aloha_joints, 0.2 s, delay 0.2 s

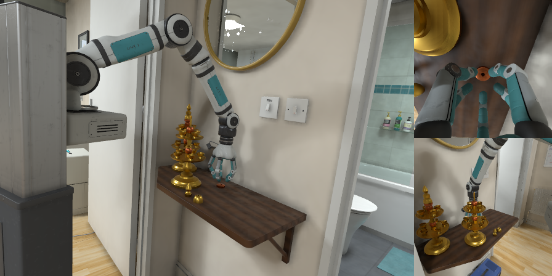R joints 30 53 91 1 37 40, 561 -282 49, -1 1 -100, 34 -94 -2, 45, tips 0 -30 147, 29 -9 147, 18 25 146, -17 25 146, -29 -9 146. Torso joints 732. Base. Camera -397 -694 384, 87 46 -16, 48 -87 9
[0.517, 0.916, 1.586, 0.015, 0.652, 0.694, 0.28, 0.000, -0.030, 0.147, 0.029, -0.009, 0.147, 0.018, 0.025, 0.146, -0.017, 0.025, 0.146, -0.029, -0.009, 0.146, 0.732, 0.000, 0.000, 0.000]

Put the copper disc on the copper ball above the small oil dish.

[0.513, 0.947, 1.587, 0.006, 0.606, 0.681, 0.28, 0.000, -0.030, 0.146, 0.029, -0.009, 0.147, 0.018, 0.025, 0.146, -0.017, 0.025, 0.146, -0.029, -0.009, 0.146, 0.732, 0.000, 0.000, 0.000]
